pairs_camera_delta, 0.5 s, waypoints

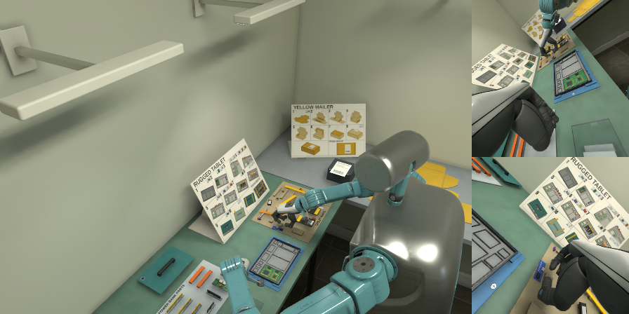R 205 296 1584, -5 81 58, -85 -34 40, 9, tips 18 30 107, 18 64 108, 7 44 75. L 24 446 1284, 2 84 55, -13 55 -83, 0, tips 21 -44 80, 18 -47 124, 6 -43 74. Base. Camera 1145, -2 -84 -55

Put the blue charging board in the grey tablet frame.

R: position x=-7 y=+14 z=+2 rotation rx=+0.3 ry=-4.9 rz=-2.6 grip=+1 thumb thumb_x=+0 thumb_y=+0 thumb_z=+0 index index_x=+0 index_y=-1 index_z=+0 middle middle_x=+0 middle_y=+0 middle_z=+0 | L: thumb thumb_x=+0 thumb_y=+0 thumb_z=+0 index index_x=+0 index_y=-1 index_z=+0 middle middle_x=+0 middle_y=+0 middle_z=+0
